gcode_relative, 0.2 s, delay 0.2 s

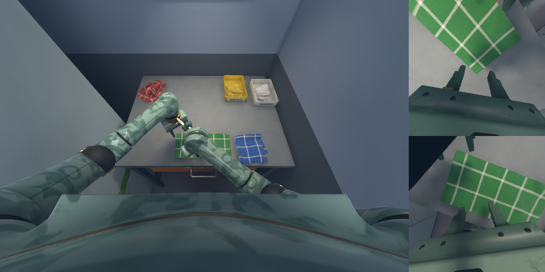R 371 50 867, 28 12 -95, 54 -84 5, 52. L 470 132 868, 2 -3 -100, -54 84 -4, 52. Base. Head 0 60. Camera 101 0 1465, 50 0 -87, 0 -100 0

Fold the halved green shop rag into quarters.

T1 G91 G1 X1.2 Y4.1 Z-0.3 A0.5 B0.3 C-1.0 S51.7
T2 G91 G1 X4.0 Y-0.2 Z-0.7 A0.5 B0.5 C-1.2 S51.8
